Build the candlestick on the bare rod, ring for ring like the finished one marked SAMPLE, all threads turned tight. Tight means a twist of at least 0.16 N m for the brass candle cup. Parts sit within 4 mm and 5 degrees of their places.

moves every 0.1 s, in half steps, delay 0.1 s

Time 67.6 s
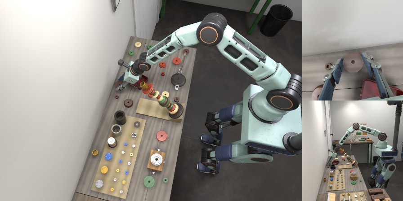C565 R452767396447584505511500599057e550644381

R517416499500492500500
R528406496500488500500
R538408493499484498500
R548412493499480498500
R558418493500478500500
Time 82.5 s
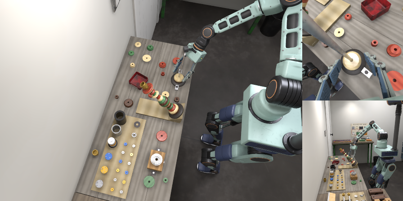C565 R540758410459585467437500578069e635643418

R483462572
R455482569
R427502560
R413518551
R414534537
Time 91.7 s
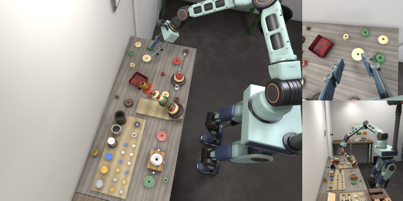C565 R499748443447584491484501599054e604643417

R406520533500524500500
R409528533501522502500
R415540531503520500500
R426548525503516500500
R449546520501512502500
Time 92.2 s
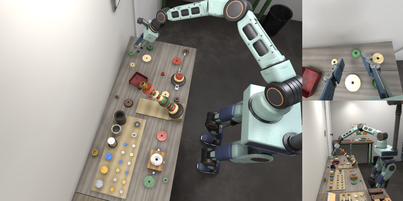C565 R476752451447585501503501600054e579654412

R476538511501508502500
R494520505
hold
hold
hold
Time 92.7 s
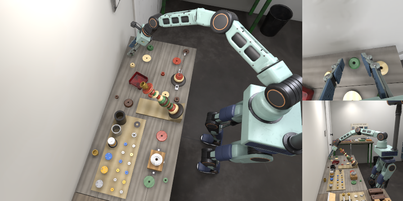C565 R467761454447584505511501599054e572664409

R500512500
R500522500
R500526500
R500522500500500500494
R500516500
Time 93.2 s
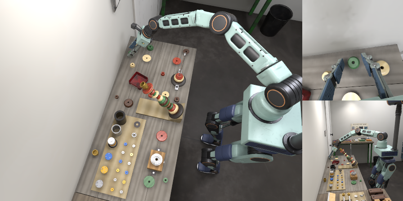C565 R467765454447584505511500599054e571667409

R500508500
hold
R499502498500500500478
hold
hold
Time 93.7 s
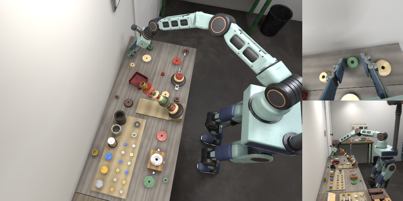C565 R467767455446584505511500599042e571669409

R502502499
hold
hold
R502500499
R505486496
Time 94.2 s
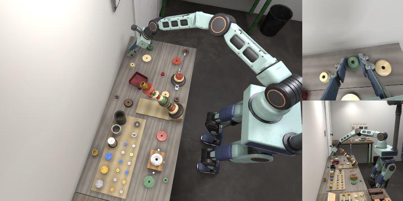C565 R467767454446584505510500599037e571668409

R514468492500498500500e520464509
R529442482500494500500e540436515
R543428471500490500500
R556420464499488498500
R559420461499486498500
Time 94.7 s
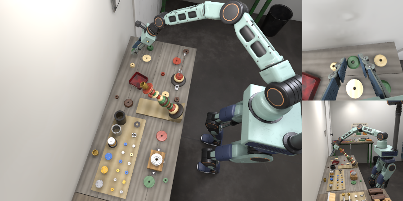C565 R475754449446584503506500600037e579655412

R560422460499482498500
R563422458499482498500
R563422458497482500500
R562424456497480500500
R563426458499480498500
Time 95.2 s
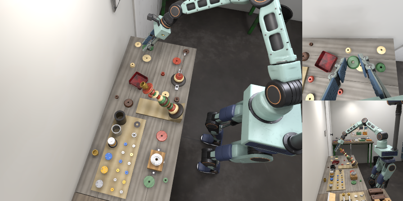C565 R492733438447585495491500600037e597633411

R562426459500480500500
R561426457498480501500
R563426458497482500500
R565426456497482500500e570464473
R564428455497482500500e570466470
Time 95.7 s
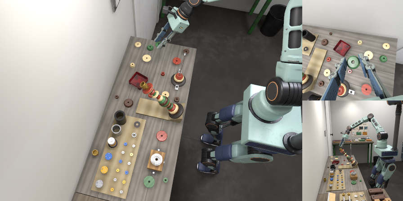C565 R508715428448585488476499597037e617618405

R567428455499482498500e567464462
R567432452499484498500
R572444449498486501500
R576460448498490501500
R571492451497492500500
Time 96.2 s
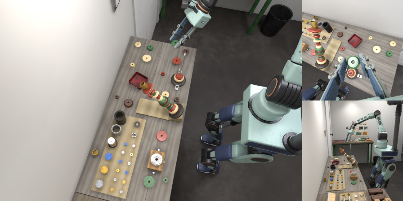C565 R526697415451585481462499593037e636607393

R555520459
R531530478
R511528491
R502524499
R500518500
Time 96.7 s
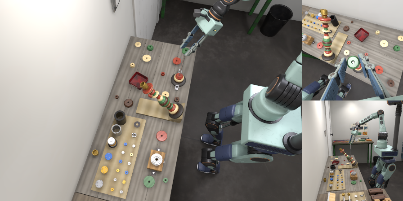C565 R539700406451585478459500591037e645605388

R500508500
hold
hold
hold
R501512502
R501526502
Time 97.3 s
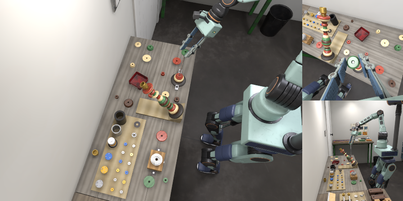C565 R539703406452585478459500591037e645606389

R501546502
R501562502
R500574503
R500580503
R501584502
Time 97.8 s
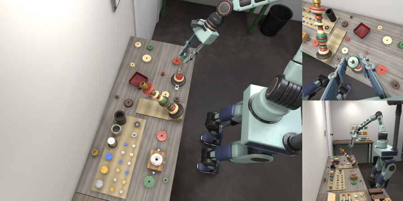C565 R539714406451585478459500591037e643611395

R501582502
R500582503
R498580501
R498578501
R500574503
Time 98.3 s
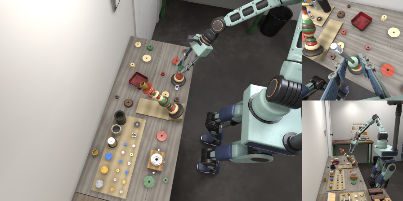C565 R539740406451585478459500591037e637622407

R501556502
R501536502500500500514
R501518502
hold
R499500498
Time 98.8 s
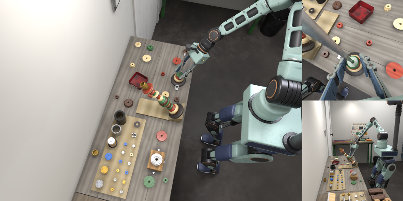C565 R539753407451584479460500592042e633630413

hold
hold
hold
R517494505500498500500
R535488508500496500497
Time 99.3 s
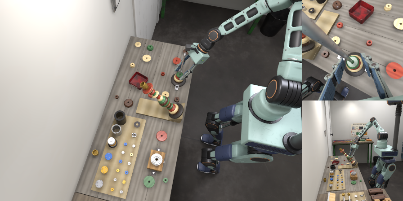C565 R539753407451584479460500591051e633630413

R554482501500490500500
R560480486500484500496
R547482460500480500500
R525486435499476498497
R492494422499472498500
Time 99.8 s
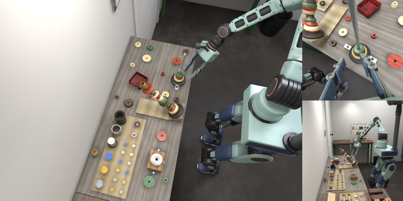C565 R552749404454585474450499586045e645628408

R467502419500470500500
R451514424500470500497
R443528431499470498500
R442544439500472500500
R448552450500478500500
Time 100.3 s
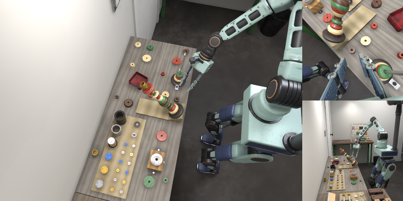C565 R543751383464585462428500569039e630630413

R464546464500486500500
R482536481500492500500
R495520494
R497506500
R498500501501500502500
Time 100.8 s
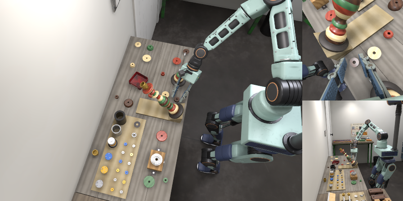C565 R534762374469585457419501559039e615639417

hold
hold
R500510500
R500520500
R500524500
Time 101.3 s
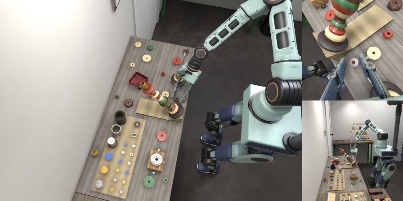C565 R534763374468585458419500559039e614639417

R500522500
R500516500
R500508500
hold
R500502500500500500477
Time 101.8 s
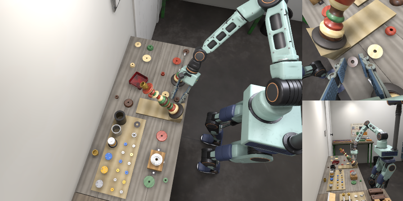C565 R534768374468585458419500559039e612643419

hold
hold
hold
hold
hold
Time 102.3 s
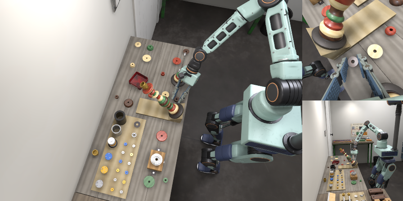C565 R534768374468585458419499559029e612643419

R502498499
R505486503
R513468513
R532450531500504500500
R548438544499510498500
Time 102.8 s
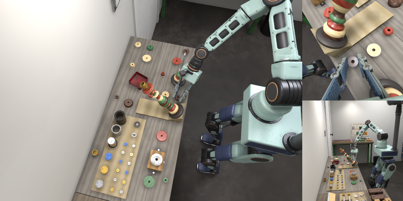C565 R536763376468585458420499559028e615640418

R555430551497516500500
R552426550498518501500
R542416543500520500500e591450454
R530406535500522500500e575444443
R516402523498522501500
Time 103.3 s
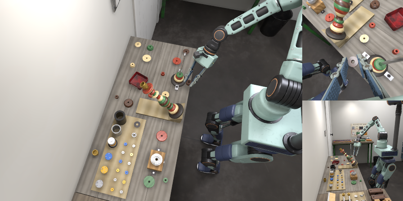C565 R549742389462585464431499572028e640627409

R503398513497524500500
R493396508497524500500
R485396507498522501500
R477396510498522501500
R473400514498520501500
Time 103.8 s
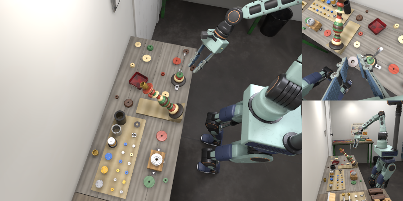C565 R549713393455585473448500586028e651609389

R465414527498516501500
R462432543498514501500
R464470554498508501500
R469502558498504501500
R480522539
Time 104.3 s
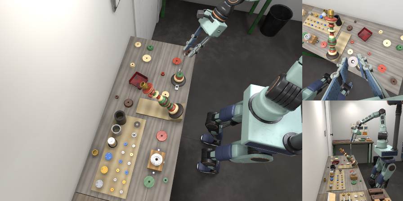C565 R540697403452585478459501591028e648602382

R492526516
R500522503
R500516500
R500510500
hold
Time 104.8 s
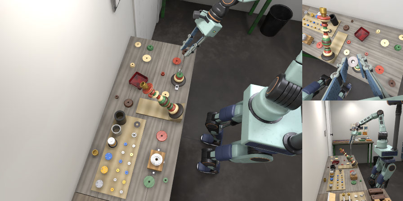C565 R539703406452585478459500591028e645606389

hold
hold
R500510500
R500524500
R500540500
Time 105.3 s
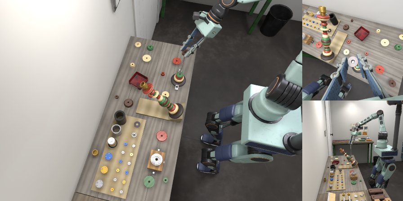C565 R539705406452585478459500591028e645606389

R501556502
R500568500
R500576500
R500578500
R500578500
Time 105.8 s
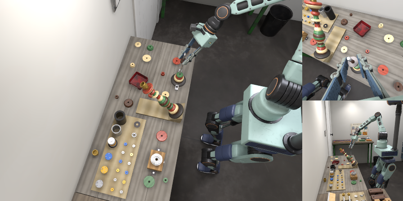C565 R539720406452585478459501591028e642613397

R501578502
R501578502
R500574500
R500568500
R500552500
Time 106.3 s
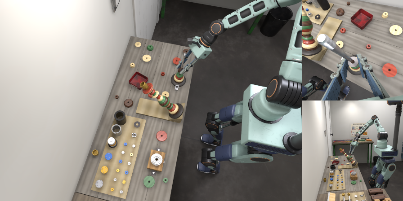C565 R539744406451585478459500591028e636623408

R501532502502500499513
R501516502
hold
hold
hold
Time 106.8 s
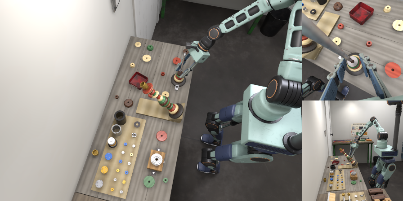C565 R539750407452585478459500591042e633628411

hold
R499484498500498500500
R499466498500492500500
R496446495500484500503
R488432491498478501512
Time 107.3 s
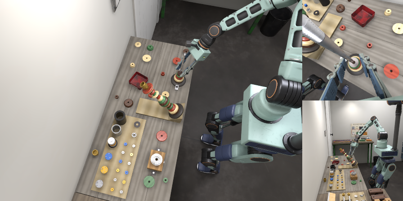C565 R539745406453585477455500590042e634626410

R479430483498472501500
R472438471500468500510
R463452463500468500500
R457464458498468501500
R452476456498466501500
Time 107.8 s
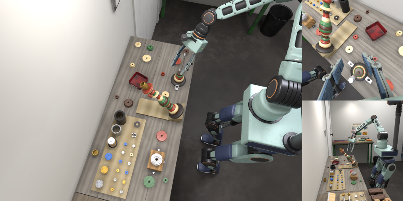C565 R531729399461585465433500574058e633623408

R452488456500466500500
R451500454500466500500
R454512458498468501500
R459526464498470501500
R466538470500472500500
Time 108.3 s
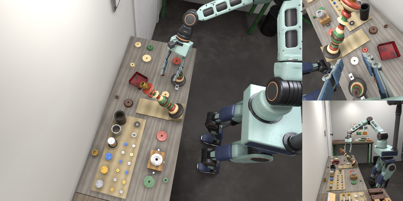C565 R519728387474585453413500549058e617629412

R479552476501470502500e446554519
R490564480501468502500e452562520
R499574488500470500500
R507580492500472500500
R513582494501476502500
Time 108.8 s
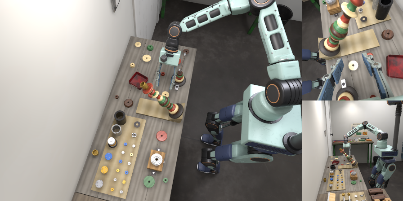C565 R514743382487585448403500525058e602644417

R516580498501482502500
R513562500500490500500
R508542501
R503520500
hold
